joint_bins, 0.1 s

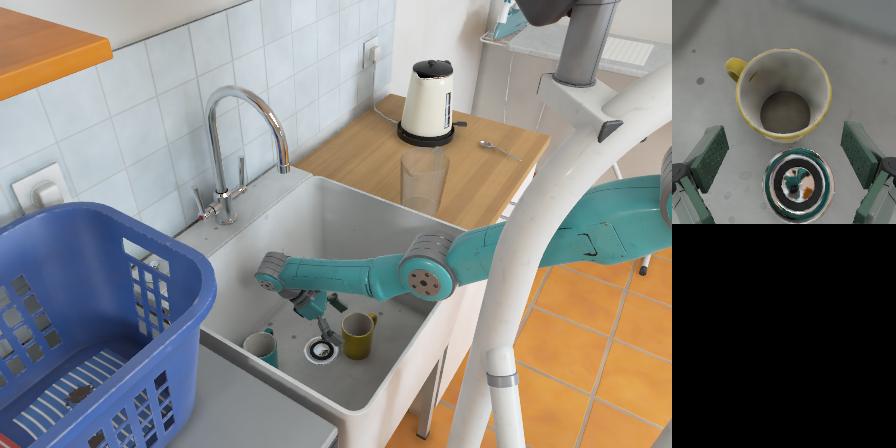R joints -51 45 25 -15 -111 -22, 693 400 84, -20 -65 -73, -96 29 0, 96. Camera -142 590 1086, 77 -16 -62, -20 -98 0

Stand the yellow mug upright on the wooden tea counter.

129 121 135 125 127 127 254
